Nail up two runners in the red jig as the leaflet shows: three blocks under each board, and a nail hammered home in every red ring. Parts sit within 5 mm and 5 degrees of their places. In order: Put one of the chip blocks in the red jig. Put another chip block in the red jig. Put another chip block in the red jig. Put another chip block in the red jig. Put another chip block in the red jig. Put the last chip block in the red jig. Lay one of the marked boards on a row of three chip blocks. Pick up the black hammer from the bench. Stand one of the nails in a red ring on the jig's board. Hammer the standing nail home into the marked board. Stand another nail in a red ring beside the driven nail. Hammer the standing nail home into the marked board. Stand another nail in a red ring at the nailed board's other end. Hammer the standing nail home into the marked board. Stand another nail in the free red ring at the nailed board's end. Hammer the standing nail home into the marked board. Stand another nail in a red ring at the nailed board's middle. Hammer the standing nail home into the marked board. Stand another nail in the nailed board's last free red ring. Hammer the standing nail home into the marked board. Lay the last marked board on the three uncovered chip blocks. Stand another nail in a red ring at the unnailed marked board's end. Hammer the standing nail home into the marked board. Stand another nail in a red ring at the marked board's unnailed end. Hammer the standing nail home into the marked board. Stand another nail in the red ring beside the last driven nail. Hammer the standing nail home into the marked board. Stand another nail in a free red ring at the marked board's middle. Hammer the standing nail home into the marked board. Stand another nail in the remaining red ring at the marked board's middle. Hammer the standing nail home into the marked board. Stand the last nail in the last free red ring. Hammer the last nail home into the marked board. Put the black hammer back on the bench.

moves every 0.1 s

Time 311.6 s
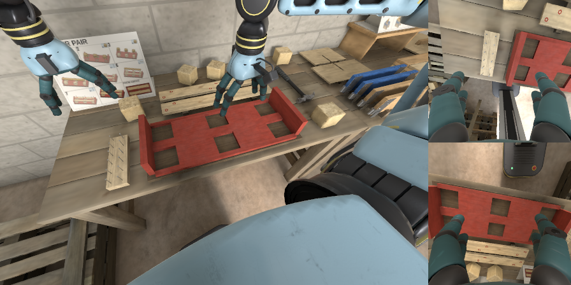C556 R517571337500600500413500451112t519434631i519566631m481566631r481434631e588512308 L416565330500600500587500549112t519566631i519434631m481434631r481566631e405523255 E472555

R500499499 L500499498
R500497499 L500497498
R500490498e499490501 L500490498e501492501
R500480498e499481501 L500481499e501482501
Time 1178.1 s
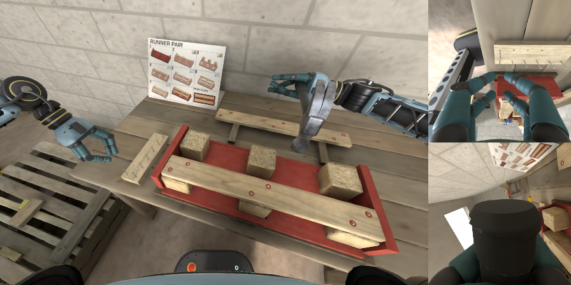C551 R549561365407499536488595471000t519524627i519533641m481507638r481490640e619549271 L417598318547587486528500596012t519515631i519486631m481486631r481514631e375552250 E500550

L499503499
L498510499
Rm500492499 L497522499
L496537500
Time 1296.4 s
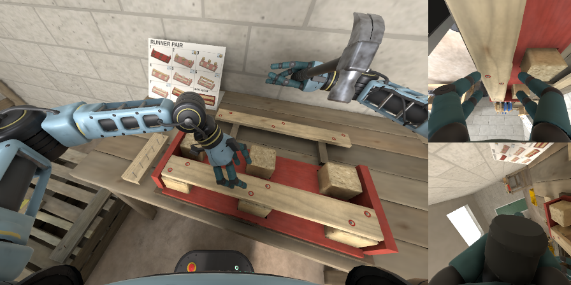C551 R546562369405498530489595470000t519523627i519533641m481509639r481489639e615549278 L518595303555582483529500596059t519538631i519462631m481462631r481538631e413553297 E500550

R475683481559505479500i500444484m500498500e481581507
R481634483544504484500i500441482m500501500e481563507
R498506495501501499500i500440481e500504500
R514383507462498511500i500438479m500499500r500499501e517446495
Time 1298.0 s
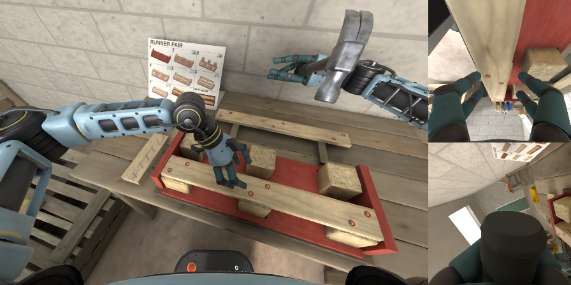C551 R546554368404498529487592463000t519524626i519535641m481516641r481490639e615548278 L518595303555582483529500596059t519538631i519462631m481462631r481538631e413554297 E500550

R479653484546504483500m500494499e491563506
R475686480560505479500i500448488m500495499r500501500e476584511
R486602486534504488500i500446487r500501500e486549505
R501471498490501502500i500444485m500495499e507487495
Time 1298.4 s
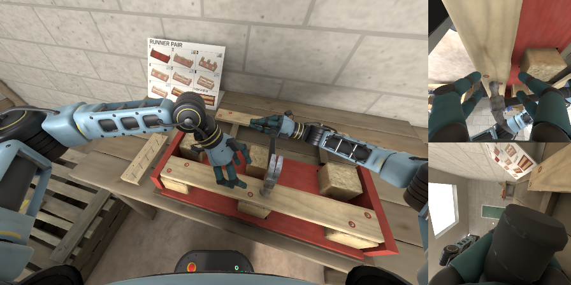C551 R540601363405498532501599511000t519524626i519534641m481512640r481485640e609570279 L517595303555582483529500596059t519538631i519462631m481462631r481538631e412553296 E500550

R516361510457498513500i500441483e520437493
R523311515442496520500i500439482m500499500e512421496
R515369508458497515500i500457492e504449500
R499496495497499500500i500460493m500490499e500497499
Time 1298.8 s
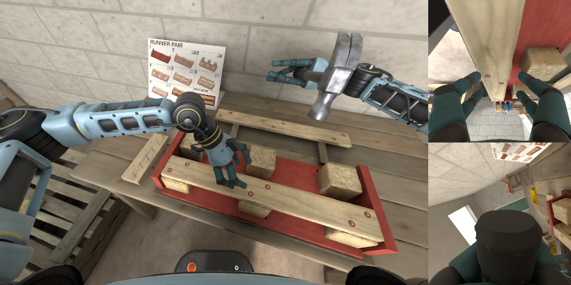C551 R547552368404498530486591461000t519523627i519533641m481514640r481490640e615549277 L518595303555582483529500596059t519538631i519462631m481462631r481538631e413554297 E500550

R484618486536503486500i500457492e495548504
R476681482557504479500i500454491m500496499e482578509
R480647483548505483500i500451489m500500499e479569509
R495524493507502497500i500448488m500499500e498511500
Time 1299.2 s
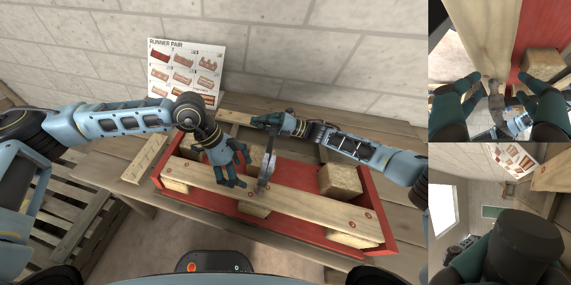C551 R540602363405497532501599513000t519524626i519535641m481511640r481484641e610568278 L517595303555582483529500596059t519538631i519462631m481462631r481538631e412553296 E500550

R509425503474499507500i500446486m500498500e513465495
R513424508473499506500i500445487m500499500e511462499
R509474507484499501500i500441483m500498500e499484507
R504507506i500441483m500490498e494499509
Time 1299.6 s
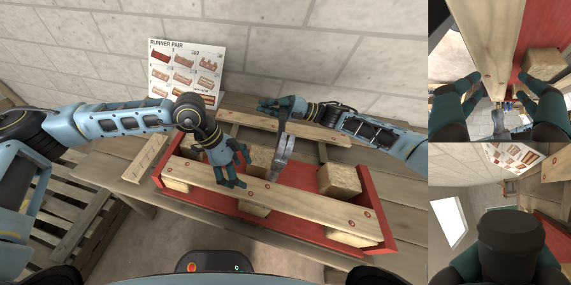C551 R544584367405501531497599488000t519523627i519533641m481517641r481490640e614559278 L518595303555582483529500596059t519538631i519462631m481462631r481538631e412553297 E500550

Ri500437480m500492498e496502505
Ri500437479
Ri500437478m500493499
Rm500493499
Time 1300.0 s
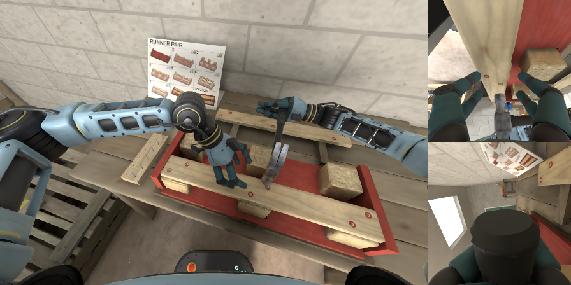C551 R544585367405501531498599490000t519523627i519532641m481516640r481490640e613560279 L518595303555582483529500596059t519538631i519462631m481462631r481538631e412553296 E500550

R501495497m500492499 L499499499501500501500t500509500i500492500m500492500r500508500
R507485495496501500500i500440480m500492499 L499498500502500504500t500513500i500487500m500487500r500512500
R517476490i500438478m500491498 L499494499503500508500i500489500r500511500
R533475481497502499500m500488498 L500490498504499513500
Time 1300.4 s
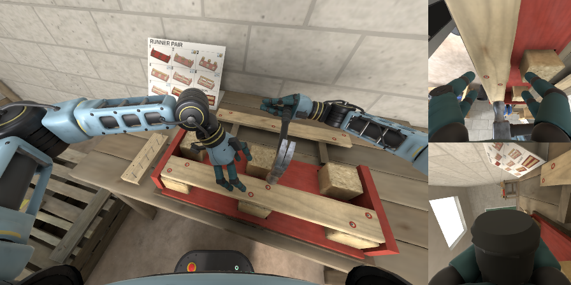C551 R548580365405501532498600491000t519523627i519532641m481515640r481490640e615559276 L517594303550585485529500596082t519550631i519451631m481451631r481549631e414551297 E500550

R546480473497502499500i500440480 L501487497506499517500
R554484469497503499500i500438478m500489498 L502485498507499520500
R556485468497502500500m500486497 L502485498507500522500
R555486469498502500500i500440480m500486497 L501485498507500522500
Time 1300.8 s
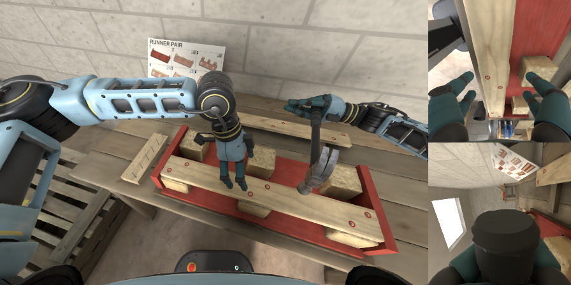C551 R567575356407501536499600493000t519522627i519532641m481513640r481490640e623555263 L517589303528596492528500596084t519550631i519450631m481450631r481550631e424541300 E500550

R555486469498502500500i500438478m500486497 L500485498507500522500
R555486469498502500500m500486497 L500485498507500522500
R549487472497502500500i500440480 L500487498507500520500
R532491481i500438478 L500491498505500513500
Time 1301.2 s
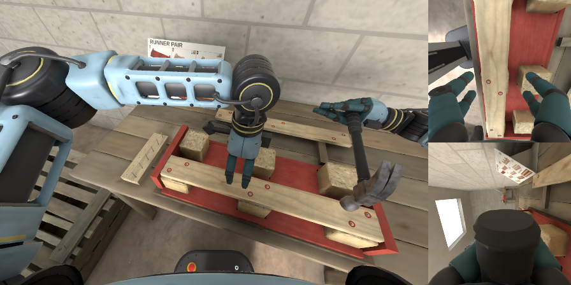C551 R585571346408501540499600496000t519522627i519532641m481511640r481490640e626553251 L517585303502600499528500596084t519550631i519450631m481450631r481550631e437532301 E500550

R514495491m500486496
Ri500440480m500485496
Ri500438478
Rm500490497
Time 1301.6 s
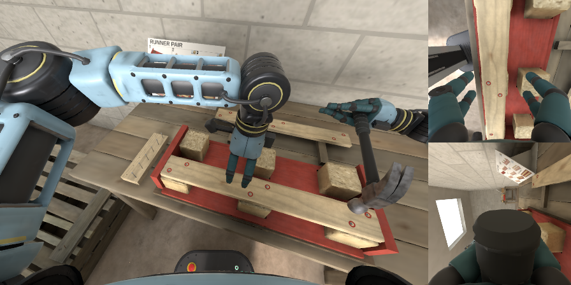C551 R587570345408501539499600496000t519522627i519532641m481508639r481490640e627553249 L517584303500600500528500596084t519550631i519450631m481450631r481550631e441530300 E500550

R500498497i500440480m500491497 L500498498
R500492497i500438478e500492502 L500493498e502492500
R499483498e500483502 L499484499e501483500
R498474499i500440480m500490497e500475503 L498476499e501475500
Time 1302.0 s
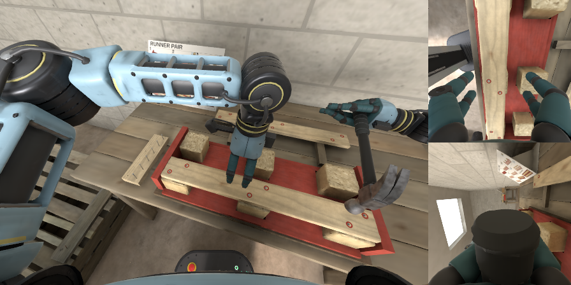C551 R587571345408501539499600496000t519522627i519532641m481507638r481490640e627554249 L517584303500600500528500596084t519550631i519450631m481450631r481550631e440531300 E500550

R498472499495500501500i500438478e500473503 L498473498e501473500
R498474498m500491498e500475502 L498475498e501476500
R499482498i500440480m500492498e500482502 L499483499e501483500
Ri500438478 L499492499
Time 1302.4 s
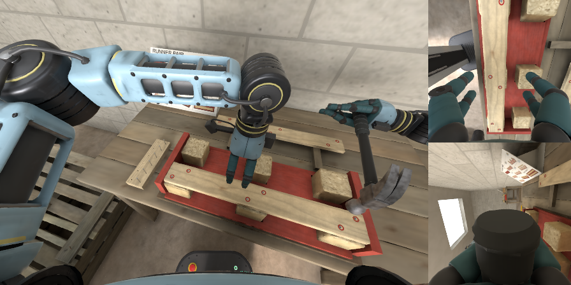C551 R588571345408500539499600496000t519522627i519532641m481507639r481490640e627553249 L517584303500600500528500596084t519550631i519450631m481450631r481550631e440530300 E500550

R499496499m500493498
Ri500440480
Ri500438478
hold
Ri500440480
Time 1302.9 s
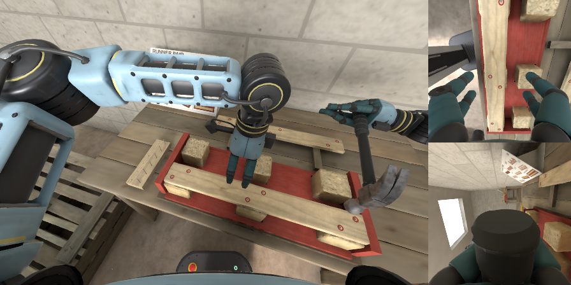C551 R587571345408501539499600496000t519522627i519532641m481508639r481490640e627553249 L517584303500600500528500596084t519550631i519450631m481450631r481550631e440529300 E500550

Ri500438478m500493499 B501500497
B504501489
Ri500440480m500493499 B509501476
Ri500438478m500493499 B514502463
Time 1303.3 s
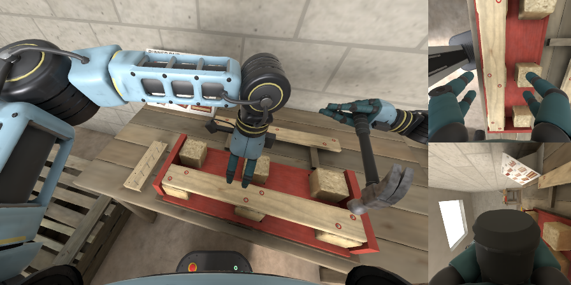C551 R588570345408500539499600496000t519522627i519532641m481512640r481490640e627553250 L517584303500600501528500596084t519550631i519450631m481450631r481550631e441529300 E500550

Rm500491498 B518502452
Ri500440480 B522503442
Ri500438478 B525503433
B527503427
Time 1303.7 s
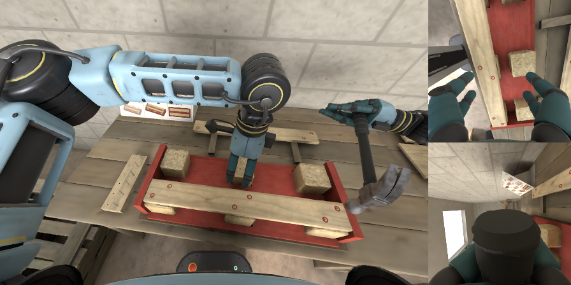C551 R588571345408500539498600496000t519522627i519532641m481513640r481490640e627553249 L517584303500600500528500596084t519550631i519450631m481450631r481550631e441529300 E500550

Ri500440480m500490498 B528502423
R499498498495500499500i500438478m500490498 B529502420
Rm500489498 B530502420
Ri500440480m500489498 B529503422
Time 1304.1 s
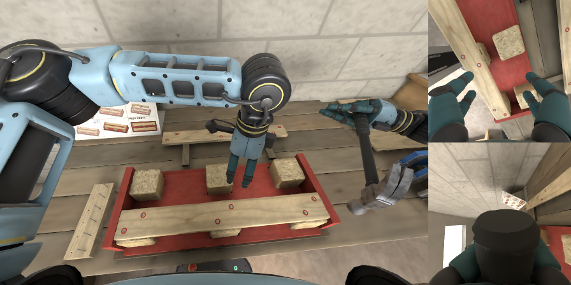C551 R588571345408501540499600496000t519522627i519532641m481514640r481490640e627553249 L517584303500600500528500596084t519550631i519450631m481450631r481550631e441529300 E500550

Ri500438478m500490498 B527503427
B524503434
Ri500440480 B521502443
Ri500438478m500488497 B518502452
